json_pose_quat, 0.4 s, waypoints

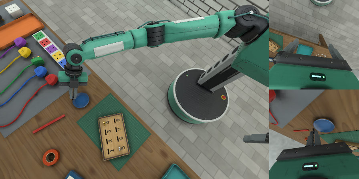R 762 -717 59, 59 14 -80, -67 64 -38, 5. L 577 -32 273, 0 0 -100, 0 100 0, 110. Camera 786 -412 660, -34 -13 -93, -55 83 9
{"right": {"position": [0.762, -0.717, 0.059], "rotation": [0.310, -0.416, 0.852, -0.070], "gripper": 0.005}, "left": {"position": [0.577, -0.032, 0.273], "rotation": [0.001, 0.000, -1.000, -0.001], "gripper": 0.110}}

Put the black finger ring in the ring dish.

{"right": {"position": [0.758, -0.710, 0.064], "rotation": [0.309, -0.415, 0.853, -0.068], "gripper": 0.000}, "left": {"rotation": [0.001, 0.000, -1.000, 0.000]}}
